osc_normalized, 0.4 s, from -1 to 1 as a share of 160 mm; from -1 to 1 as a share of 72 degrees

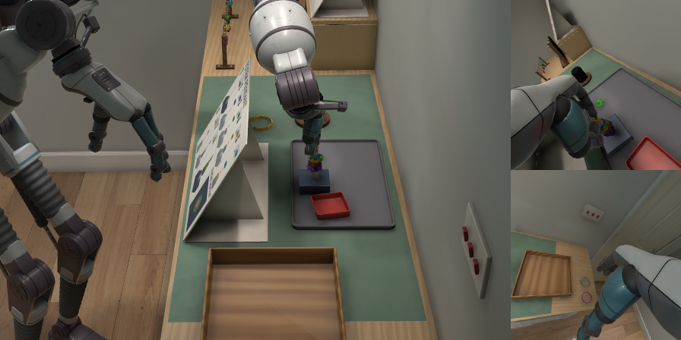R 729 -330 418, 0 0 -100, 100 0 0, 119, tips 21 -14 152, 30 130 154, 6 130 155. L 775 264 115, 2 0 -100, 36 -93 1, 1, tips 24 -42 133, 27 -72 135, 9 -56 79. Base. Camera 1518 -1172 1150, -44 70 -56, 85 52 -2

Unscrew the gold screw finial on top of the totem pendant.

[0.000, 0.000, 0.000, 0.000, 0.000, 0.000, -1.00, 0.000, 0.000, 0.000, 0.000, 0.000, 0.000, 0.000, 0.000, 0.000, 0.004, -0.001, 0.005, 0.003, -0.004, 0.070, 1.00, 0.000, 0.000, 0.000, 0.000, 0.000, 0.000, 0.000, 0.000, 0.000, 0.000, 0.000, 0.000]
